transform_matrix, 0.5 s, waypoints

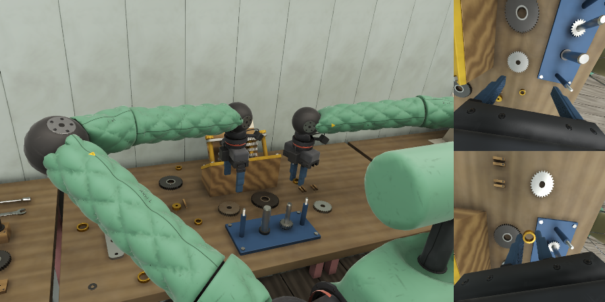R 654 -114 125, 0 0 -100, -94 -35 0, 25. L 667 108 150, -1 -1 -100, -100 -1 1, 93. Base. Camera -244 483 768, 83 -32 -47, -33 -94 6
right matrix: 0.353 -0.936 0.003 0.654 -0.936 -0.353 -0.005 -0.114 0.006 -0.001 -1.000 0.125; gripper: 0.025
left matrix: 0.009 -1.000 -0.007 0.667 -1.000 -0.009 -0.007 0.108 0.007 0.007 -1.000 0.150; gripper: 0.093
base: 0.000 0.000 0.000

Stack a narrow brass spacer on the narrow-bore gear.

right matrix: 0.016 -1.000 -0.002 0.564 -1.000 -0.016 -0.003 -0.039 0.003 0.002 -1.000 0.140; gripper: 0.000
left matrix: 0.009 -1.000 -0.003 0.769 -1.000 -0.009 -0.004 0.254 0.004 0.003 -1.000 0.136; gripper: 0.110
